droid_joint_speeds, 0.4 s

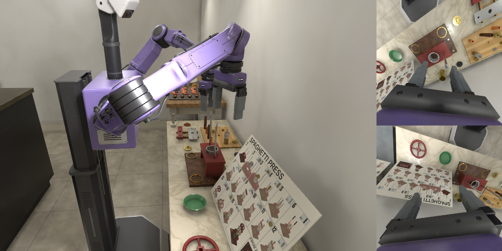R joints 148 59 60 99 -7 -137 65, 438 -312 412, 0 0 -100, -41 91 0, 94. L joints 143 11 55 95 -12 -87 43, 444 5 311, 1 -1 -100, 66 75 0, 56. Torso joints 714. Base. Camera 229 -991 673, 12 90 -41, 99 -12 1

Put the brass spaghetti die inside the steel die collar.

[0.00, 0.01, 0.00, 0.01, -0.01, 0.00, 0.00, 0.00, -0.02, 0.40, -0.26, 0.68, -0.57, 0.48, -0.02, 0.50, 0.003, 0.000, 0.000, 0.000]
